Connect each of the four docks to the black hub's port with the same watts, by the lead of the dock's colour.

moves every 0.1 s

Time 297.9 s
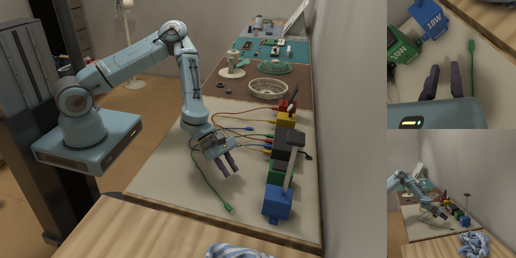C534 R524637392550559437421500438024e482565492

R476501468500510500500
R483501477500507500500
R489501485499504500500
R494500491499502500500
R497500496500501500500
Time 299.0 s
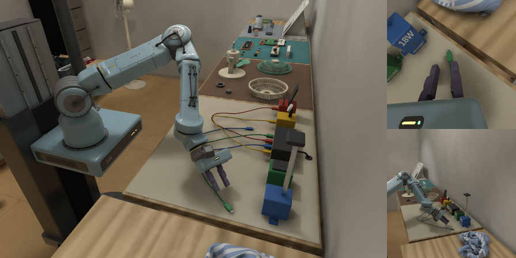C534 R516640378542559431414500448024e486567484

R508519485
R509520484
R508518486
R506513490
R503507494
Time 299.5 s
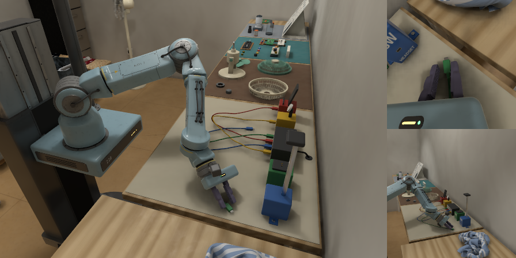C534 R520648371541559430414500449024e491576477

R502504497
R501501499
hold
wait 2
R500500500500500500476
hold
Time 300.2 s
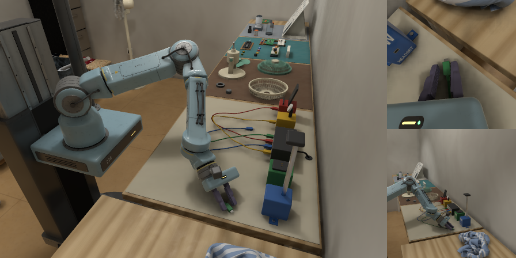C534 R520649370541559430414500449024e491578476

hold
hold
hold
hold
R501495501
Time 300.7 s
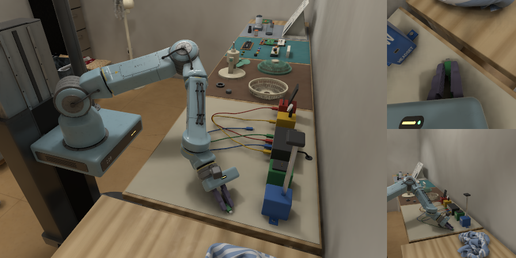C534 R520649370541559430414500449013e491578476

R502487504
R505479507500495500500
R509474511500488501500
R513474517500484500500
R516480524500482500500
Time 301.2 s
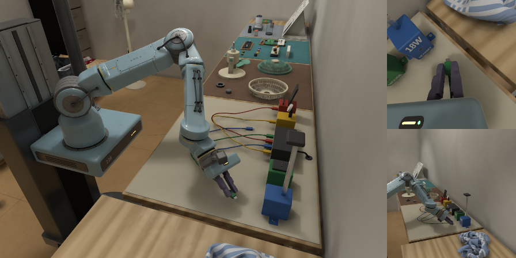C534 R524638376551559437422500437013e488567478

R519487528500481500500
R521494529500481500500
R521498531500481500500
R521500533500481500500e498500507
R521502531500482500500
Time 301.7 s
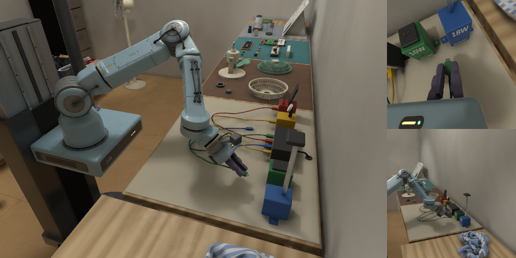C534 R535635392569559458449499414013e485563482

R521504530501482500500
R518510523501486500500
R516518514
R514520504500498499500
R512513499
